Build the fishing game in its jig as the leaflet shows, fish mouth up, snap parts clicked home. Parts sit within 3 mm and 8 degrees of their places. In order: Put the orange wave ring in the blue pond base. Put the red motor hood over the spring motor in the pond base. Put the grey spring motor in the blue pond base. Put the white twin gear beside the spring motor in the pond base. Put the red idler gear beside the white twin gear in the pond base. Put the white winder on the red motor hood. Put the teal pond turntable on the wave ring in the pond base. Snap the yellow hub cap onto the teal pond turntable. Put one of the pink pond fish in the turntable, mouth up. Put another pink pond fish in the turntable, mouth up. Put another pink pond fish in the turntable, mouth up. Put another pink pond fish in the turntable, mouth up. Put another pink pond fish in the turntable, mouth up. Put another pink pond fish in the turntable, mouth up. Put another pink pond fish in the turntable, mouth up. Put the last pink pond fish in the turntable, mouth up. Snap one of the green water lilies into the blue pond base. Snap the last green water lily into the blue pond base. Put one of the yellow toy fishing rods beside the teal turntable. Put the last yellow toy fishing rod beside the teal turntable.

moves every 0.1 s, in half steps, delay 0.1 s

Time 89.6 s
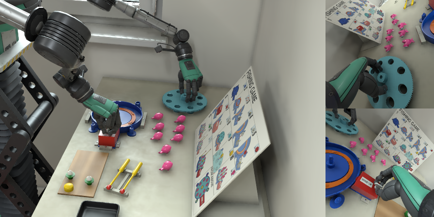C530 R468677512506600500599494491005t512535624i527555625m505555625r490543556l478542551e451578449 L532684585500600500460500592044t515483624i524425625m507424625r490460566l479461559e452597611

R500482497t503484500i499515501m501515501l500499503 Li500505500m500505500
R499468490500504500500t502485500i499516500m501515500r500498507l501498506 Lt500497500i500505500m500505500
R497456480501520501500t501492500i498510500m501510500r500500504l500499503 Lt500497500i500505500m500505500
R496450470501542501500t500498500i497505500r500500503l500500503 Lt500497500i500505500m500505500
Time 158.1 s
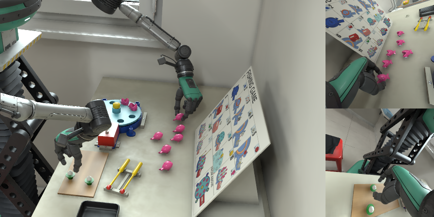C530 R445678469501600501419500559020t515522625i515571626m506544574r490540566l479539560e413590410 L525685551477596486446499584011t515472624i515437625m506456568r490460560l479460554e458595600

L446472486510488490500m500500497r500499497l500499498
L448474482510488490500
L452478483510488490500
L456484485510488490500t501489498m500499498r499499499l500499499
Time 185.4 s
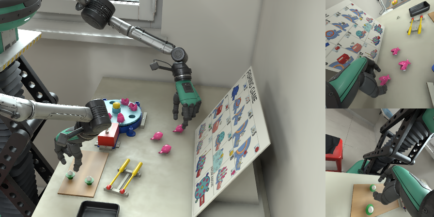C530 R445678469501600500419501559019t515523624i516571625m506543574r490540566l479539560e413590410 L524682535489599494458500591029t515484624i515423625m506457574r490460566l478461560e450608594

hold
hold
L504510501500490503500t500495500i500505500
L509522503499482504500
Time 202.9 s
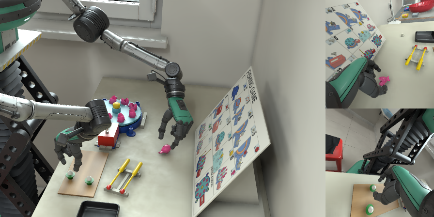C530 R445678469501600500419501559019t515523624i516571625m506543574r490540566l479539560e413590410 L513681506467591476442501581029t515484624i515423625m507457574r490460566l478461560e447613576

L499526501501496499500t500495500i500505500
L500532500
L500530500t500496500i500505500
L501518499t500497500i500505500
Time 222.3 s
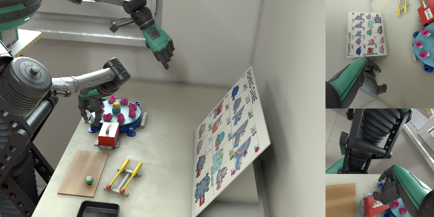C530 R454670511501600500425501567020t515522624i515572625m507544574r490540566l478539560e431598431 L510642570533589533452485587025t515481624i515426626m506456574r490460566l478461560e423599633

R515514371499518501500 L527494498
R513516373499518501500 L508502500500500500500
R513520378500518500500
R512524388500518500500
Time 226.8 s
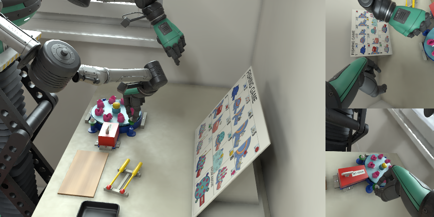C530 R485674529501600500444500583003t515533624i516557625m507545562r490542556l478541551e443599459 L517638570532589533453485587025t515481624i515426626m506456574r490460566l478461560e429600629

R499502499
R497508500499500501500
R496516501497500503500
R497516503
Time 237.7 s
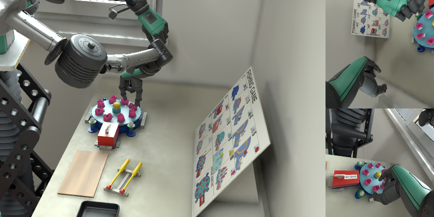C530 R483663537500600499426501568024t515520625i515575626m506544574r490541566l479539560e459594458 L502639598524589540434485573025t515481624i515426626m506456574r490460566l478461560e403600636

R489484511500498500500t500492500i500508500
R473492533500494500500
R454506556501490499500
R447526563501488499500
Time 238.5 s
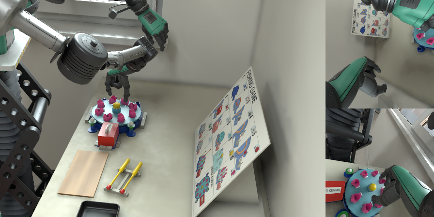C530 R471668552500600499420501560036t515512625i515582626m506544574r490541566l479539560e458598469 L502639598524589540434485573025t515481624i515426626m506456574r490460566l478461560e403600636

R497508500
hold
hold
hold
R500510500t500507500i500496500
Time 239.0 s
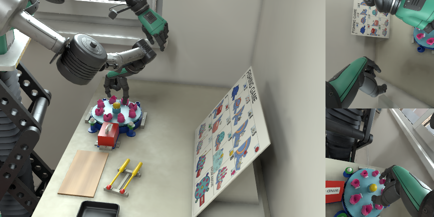C530 R471670553501600500419501559036t515512625i515582626m506544574r490541566l479539560e457599470 L502639598524589540434485573025t515481624i515426626m506456574r490460566l478461560e403600636

R501520499
R501528499t500506500i500496500
R500532500t500505500i500495500
R499532501t500504500i500494500
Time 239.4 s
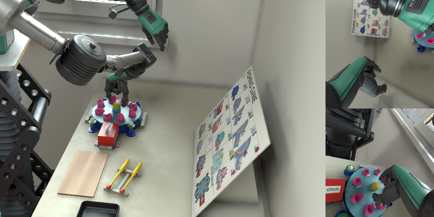C530 R471673553501600500419501559027t515518625i515579626m506544574r490541566l479539560e456600471 L502639598524589540434485573025t515481624i515426626m506456574r490460566l478461560e403600636

R500526500t500504500i500494500
R500516500t500505500i500494500
R500510500t500505500i500493500
Rt500505500i500493500
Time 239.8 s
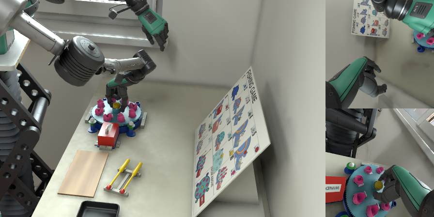C530 R471679553501600500419501559018t515524625i515570626m506544574r490541566l479539560e455601473 L502639598524589540434485573025t515481624i515426626m506456574r490460566l478461560e403600636

R500502500t500506500i500493500
Rt500502499i500497499
Rt500506498i500493498m500500499r500500499l500500499
R500500500501506501500t500510497i501489497m500500497r500500497l500500498
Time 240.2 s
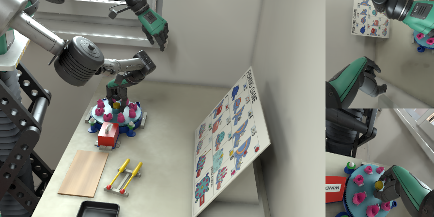C530 R471679553501600500419501559014t515526625i515567626m506544574r490541566l479539560e455602474 L502639598524589540434485573025t515481624i515426626m506456574r490460566l478461560e403600636

R500500500501510501500t501513497i502487497l501500497
R500498500500508500500m500500497r499500497
Rm500500497r499500497l501500497
Rm500500497r500500497
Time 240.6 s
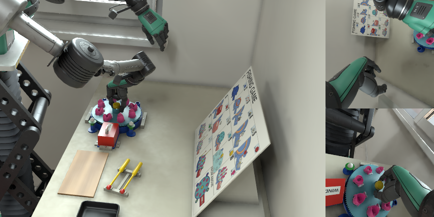C530 R471679553501600500423500563012t515527624i516566626m506544570r490541562l479539557e455602472 L502639598524589540434485573025t515481624i515426626m506456574r490460566l478461560e403600636

R500500500i501488496m500500497r500500497l500500498
Rm500500497r500501497l500500498
hold
Rt501507498i501493498m500500497r500501498l500501498
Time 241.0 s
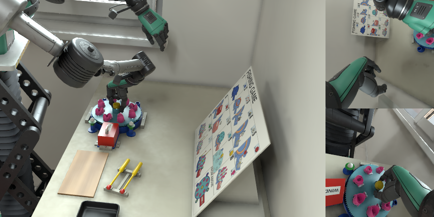C530 R471680553501600500423501563012t515527624i515565625m506544566r490541559l479539554e455602472 L502639598524589540434485573025t515481624i515426626m506456574r490460566l478461560e403600636

R500498500500504500500t501506499i501495499m500501498r500501499l500501499
R500498500500506500500i501494499m500501500r500501500l500502500
Rm500500502r500500501l500501501
hold
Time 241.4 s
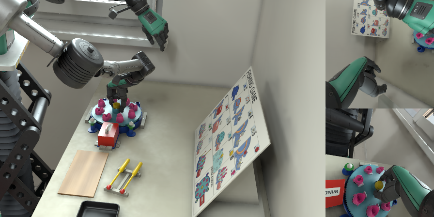C530 R471679553501600500424501565013t515527625i515566626m507545565r490542558l479541553e455602471 L502639598524589540434485573025t515481624i515426626m506456574r490460566l478461560e403600636

hold
hold
R499500499500498500500
hold
hold
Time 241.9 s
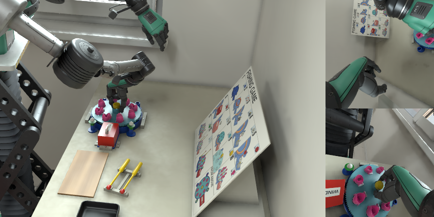C530 R471679553501600500424501565013t515527625i515566626m507544566r490542559l478541553e455602471 L502639598524589540434485573025t515481624i515426626m506456574r490460566l478461560e403600636

hold
R500500500500498500500
Rt500507498i501493498
R500500500500498500500
Ri501492498
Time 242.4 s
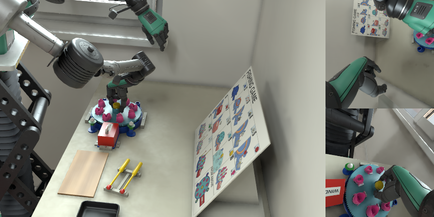C530 R471679553501600500423501564013t515527625i515566626m507544566r490542559l478541553e455602472 L502639598524589540434485573025t515481624i515426626m506456574r490460566l478461560e403600636

hold
hold
Rt500504499i500496499
Rt500501500i501500500
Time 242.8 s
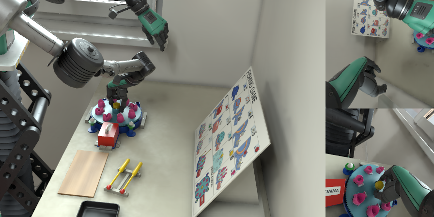C530 R471680553501600500423501564013t515527624i515566625m507544566r490542559l478541553e455602472 L502639598524589540434485573025t515481624i515426626m506456574r490460566l478461560e403600636

Rt500499500i500501500
Rt500498500i500502500
Rt500498500i500502500
Rt500497500i500503500
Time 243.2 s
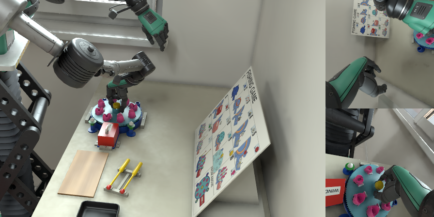C530 R471680553501600500423501564016t515525624i515568626m507544566r490542559l478541553e455602472 L502639598524589540434485573025t515481624i515426626m506456574r490460566l478461560e403600636

Rt500495500i500506500m500500502r500500502l500500502
Rt500495500m500499505r500498503l500500503
Rm500500506r500498504l500500503
Rm500500505r500498503
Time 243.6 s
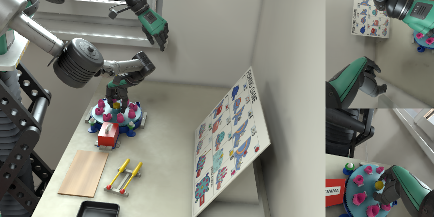C530 R471680553501600500423501564023t515520624i515574626m507544570r490540561l478541555e455602472 L502639598524589540434485573025t515481624i515426626m506456574r490460566l478461560e403600636

R500496500r500500502l500500502
R500490500r500500502
R500480497r500501503l501498503
R500472497m500500501
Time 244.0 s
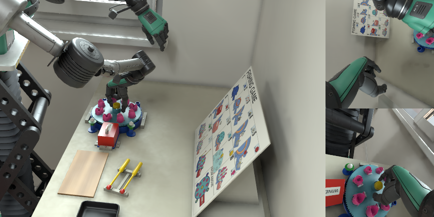C530 R471678553501600500423501563025t515519624i515575626m507544574r490539564l478541558e455602472 L502639598524589540434485573025t515481624i515426626m506456574r490460566l478461560e403600636

R501460487501508504500l500499501
R504448470504524510500
R510448450507540513500
R511462441510552518500
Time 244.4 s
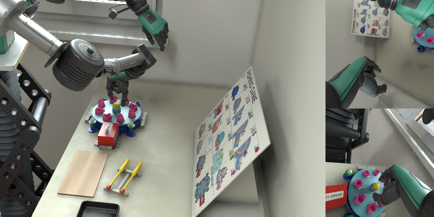C530 R471669549497600502430496572025t515519624i515575626m507544574r490540566l478539559e456600464 L502639598524589539434485573025t515481624i515426626m506456574r490460566l478461560e403600636

R511478432513560521500l501500500
R511488429513562521500
R511492429511562523500
R509494431511562523500
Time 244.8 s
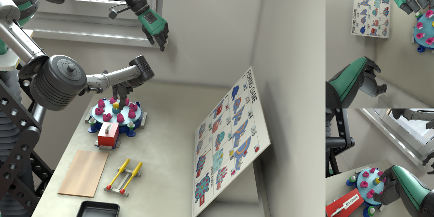C530 R473664535487598515467482593025t515519624i515575626m507544574r490540566l479539559e449600442 L502639598524589539434485573025t515481624i515426626m506456574r490460566l478461560e403600636

R508496429513562521500
R509500428513562521500
R509502428513562521500
R508502429511562520500
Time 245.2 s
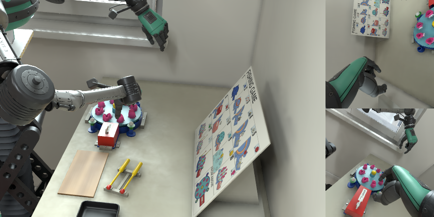C530 R475663521482593531515472595025t515519624i515575626m507544574r490540566l479539559e436598423 L502639598524589539434485573025t515481624i515426626m506456574r490460566l478461560e403600636

R507504431511562520500
R507506431511562523500
R507508431511562523500
R505508432513562521500
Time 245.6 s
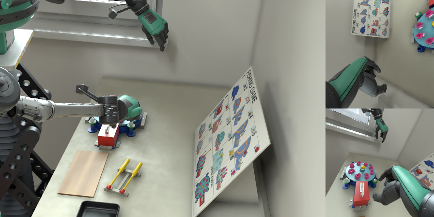C530 R477664507485588546559470575025t515519624i515575626m507544574r490540566l479539559e423593411 L502639598524589539434485573025t515481624i515426626m506456574r490460566l478461560e403600636

R505512432511560520500
R504516434511560520500
R504518436511562520500
R504522436511562520500
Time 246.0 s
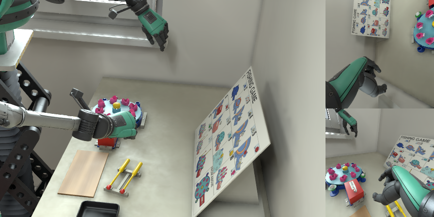C530 R479666493496582558589476540025t515519624i515575626m507544574r490540566l479539559e411589405 L502639598524589539434485573025t515481624i515426626m506456574r490460566l478461560e403600636

R502528441511562520500
R502538443513562521500
R501544453511560520500e453528516
R500546466510556518500e466532520
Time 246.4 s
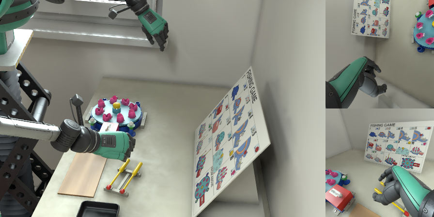C530 R480673481512577563599489495025t515519624i515575626m507544574r490540566l479539559e398592405 L502638598524589539434485573025t515481624i515426626m506456574r490460566l478461560e403600636

R500540480509544514500e476532521
R499528493506530508500
R499516499501516504500
R500508500500508503500
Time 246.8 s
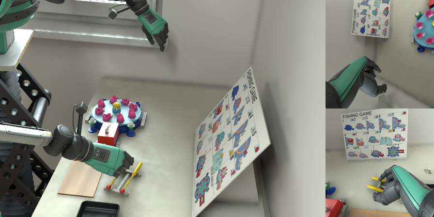C530 R480680477523575562594499467025t515519624i515575626m507544574r490540566l479539559e392598409 L502639598524589540434485573025t515481624i515426626m506456574r490460566l478461560e403600636

hold
hold
hold
R501510496t501505500i500494500
R501524490
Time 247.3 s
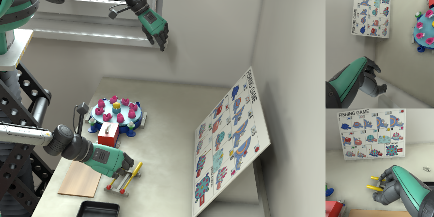C530 R480681477523575562594500465025t515519624i515575626m507544574r490540566l479539559e392599410 L502639598524589540434485573025t515481624i515426626m506456574r490460566l478461560e403600636

R501530493501500501500t500505500i500494500
R500528497t500504500i500494500
R500518500t500504500i500494500
Rt500504500i500494500
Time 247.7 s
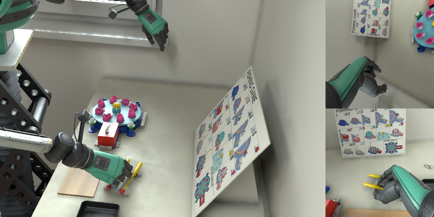C530 R480686475523575562594501465015t515525624i515567626m507544574r490540566l479539559e391603413 L502639598524589540434485573025t515481624i515426626m506456574r490460566l478461560e403600636

Rt500504500i501494500
Rt500504500i501494500
Rt500504500i501494500
Rt499505500i500494500
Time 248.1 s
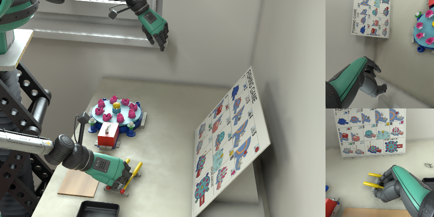C530 R480687475523575562594500465007t515530624i516560626m507544574r490540566l479539559e390603413 L502639598524589540434485573025t515481624i515426626m506456574r490460566l478461560e403600636

Rt499505500i500494500
Rt500501500i500497499
Rt501505498i501493497m500500499r500500499
R500498500t501510497i502489496m500500497r500500497l500500498
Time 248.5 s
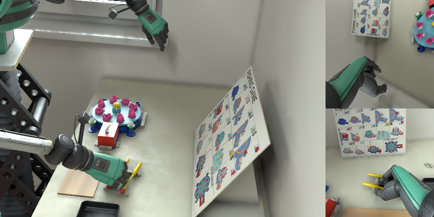C530 R480687475523575562594500465002t515532625i516556627m507544574r490540566l479539559e390603413 L502639598524589540434485573025t515481624i515426626m506456574r490460566l478461560e403600636

R500486503t502515495i502490495
R499466507499498499500i502492496m500500497r500500497l501500497
R496442524493484493500m500500497r500500497
R495424545486468489500t501512497m500500497l501500497e544448461
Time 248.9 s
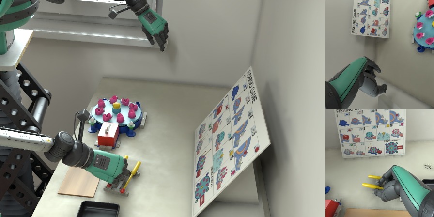C530 R480684476523575562594500466001t515533624i517554626m507544571r490540563l479539557e391601411 L502639598524589540434485573025t515481624i515426626m506456574r490460566l478461560e403600636

R492424574480454483500i501488496m500500497r500500497e559454468
R489436593476446479500e566470484
R485452606473440476500t502511497m500500497r499500497l500500498e566492501
R485462612472440478500
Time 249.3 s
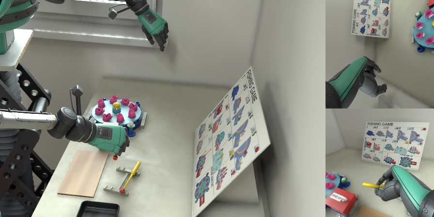C530 R478670490514581557599486495001t514533624i516555626m507544567r491540560l480539554e402593406 L502638598524589540434485573025t515481624i515426626m506456574r490460566l478461560e403600636

R483472618472440478500m500500497r500501498l500501498
R483480620473438476500
R481486622473438476500
R481490622472438478500m500501498r499501499l500501499
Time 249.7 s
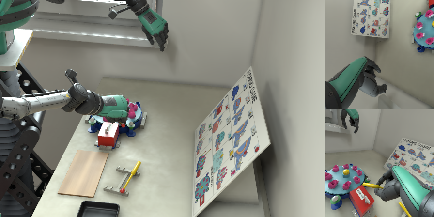C530 R474664513507590543588474541001t515533624i516555626m507544564r491541558l479540552e417596410 L502638598524589540434485573025t515481624i515426626m506456574r490460566l478461560e403600636

R480492623472438478500e615504574
R481494622472440478500e620494590
R480494620472440478500r500502499l500501499
R478496622472440478500
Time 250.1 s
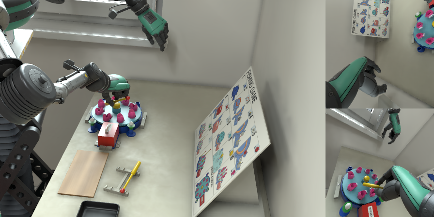C530 R470663538507596526557475578001t515533624i516555626m507545563r490541557l479541551e440598426 L502638598524589540434485573025t515481624i515426626m506456574r490460566l478461560e403600636

R477500620473440476500
R477504618474440478500
R478512608474444480500e566440652
R482522592476450482500
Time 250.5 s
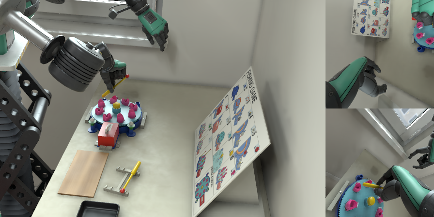C530 R466664562515598511514487598001t515533624i516555626m507545562r490543556l478542550e460591453 L502639598524589540434485573025t515481624i515426626m506456574r490460566l478461560e403600636

R488526558484464487500
R493524527491478492500
R497516506
R497508500499496499500
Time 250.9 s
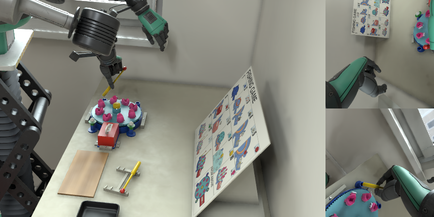C530 R464669576523597503486500599001t515533624i516555626m507545562r490543556l478542550e465583476 L502639599524589539434485573025t515481624i515426626m506456574r490460566l478461560e403600636

hold
hold
hold
hold
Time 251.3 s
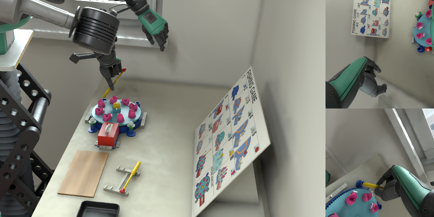C530 R464670576524597502484501599001t515533624i516555626m507545562r490543556l478542550e465583477 L502638598524589540434485573025t515481624i515426626m506456574r490460566l478461560e403600636

R500506500504512501500
R503514500509524503500t503511496
R504516499506520503500
R503510500
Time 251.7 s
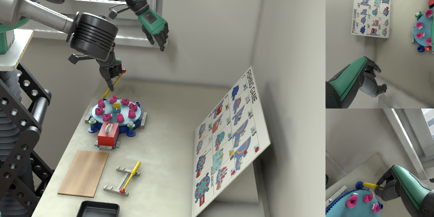C530 R464671576523597503493498600001t515533624i516555626m507545562r490543556l478542550e463588475 L502639598524589539434485573025t515481624i515426626m506456574r490460566l478461560e403600636

R504506501500502497500
R501504501500500494500
R494502500500500483500
R487500499503498472500
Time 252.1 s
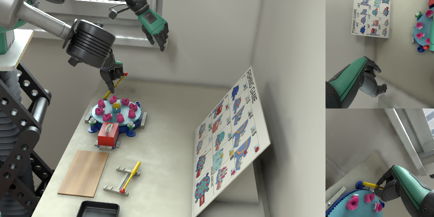C530 R464673576524597503496498600001t516533624i516555626m507545562r490543556l478542550e462590474 L502639598524589540434485573025t515481624i515426626m506456574r490460566l478461560e403600636

R480500497503500463500
R477500497503500460500
R476502499504500459500e472540500
R476506499504500459500e472536506
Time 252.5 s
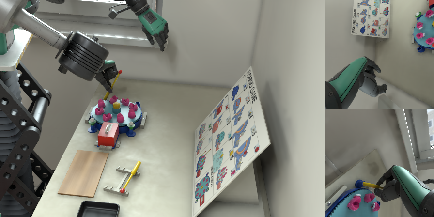C530 R462673576546589504495497600001t515533624i516555626m507545562r490543556l478542550e457599472 L502639598524589540434485573025t515481624i515426626m506456574r490460566l478461560e403600636

R473510499503500460500
R473512499501500462500
R482510499501500470500
R489504500503500483500
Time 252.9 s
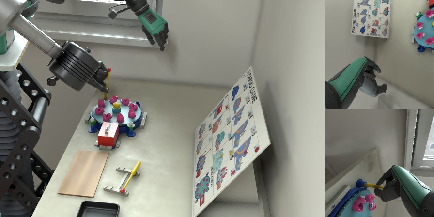C530 R458674575569572506495497600001t515533624i516555626m507545562r490543556l478542550e451606474 L502639598524589540434485573025t515481624i515426626m506456574r490460566l478461560e403600636

R497502500501500493500
hold
R500500500
hold
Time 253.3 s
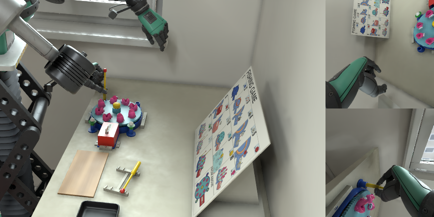C530 R457674575574567507494496600001t515533624i516555626m507545562r490543556l478542550e449608474 L502639598524589540434485573025t515481624i515426626m506456574r490460566l478461560e403600636

hold
R500506500
R500510500
R500512500
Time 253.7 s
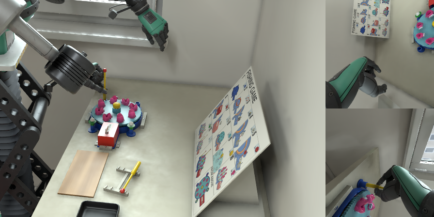C530 R457675575574567507494497600001t515533624i516555626m507545562r490543556l478542550e449608474 L502639598524589540434485573025t515481624i515426626m506456574r490460566l478461560e403600636

R500508500
R500506500e491508497
hold
hold
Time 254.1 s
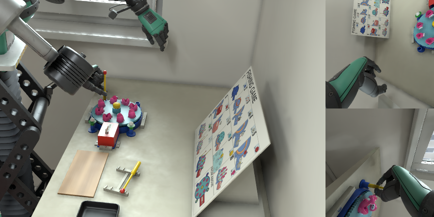C530 R457676575574567507494497600002t515533624i516555626m507545562r490543556l478542550e448609475 L502639598524589540434485573025t515481624i515426626m506456574r490460566l478461560e403600636

hold
Re490510493
R499498501e472528480
Re453540473
